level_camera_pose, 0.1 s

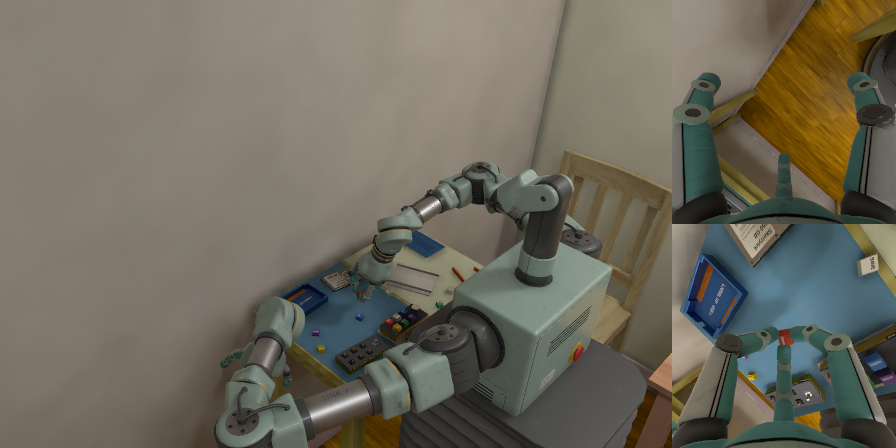R 92 1139 1365, -29 94 15, 80 33 -50, 15, tips 0 -15 147, 14 8 146, -12 7 146. L -156 1105 1000, -29 95 13, 88 21 42, 142, tips 0 82 147, 71 -41 147, -71 -41 147. Base. Camera 1211, 1 56 83, 100 -2 0
R523785591471594515580533450015t500500500i500500500m500500500 L461776500471595513588521542142t500500500i500500500m500500500 B500500500

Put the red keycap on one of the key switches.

R519785575470595511552526419000t500505498i493496497m506496497 L461777500
